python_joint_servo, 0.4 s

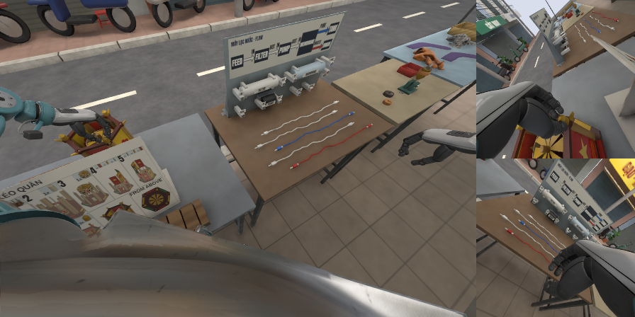R joints 78 71 -82 80 107 -48 -37, 520 -430 238, 3 -1 -100, 81 59 2, 21, tips 15 29 124, 24 65 125, 6 65 125. L joints -22 63 39 85 90 -70 -43, 352 593 218, 0 0 -100, -94 33 0, 15, tips 15 -32 125, 24 -61 126, 7 -62 125. Torso joints 404. Base. Head 15 56. Camera 107 19 648, 54 15 -83, 26 -97 0
right.servo_j([1.353, 1.246, -1.439, 1.405, 1.869, -0.835, -0.641])
right.gripper.move(0.021)
right.move_thumb(0.015, 0.029, 0.124)
right.move_index(0.024, 0.065, 0.125)
right.move_middle(0.006, 0.065, 0.125)
left.servo_j([-0.390, 1.106, 0.685, 1.486, 1.569, -1.223, -0.756])
left.gripper.move(0.015)
left.move_thumb(0.015, -0.032, 0.125)
left.move_index(0.024, -0.061, 0.126)
left.move_middle(0.007, -0.062, 0.125)
torso.move(0.404)
base.move(0.000, 0.000, 0.000)
head.move(0.263, 0.978)

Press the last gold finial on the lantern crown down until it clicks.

right.gripper.move(0.022)
left.servo_j([-0.402, 1.130, 0.756, 1.514, 1.573, -1.286, -0.714])
left.gripper.move(0.020)
left.move_thumb(0.015, -0.029, 0.125)
left.move_index(0.024, -0.064, 0.126)
left.move_middle(0.007, -0.063, 0.125)
head.move(0.261, 0.978)
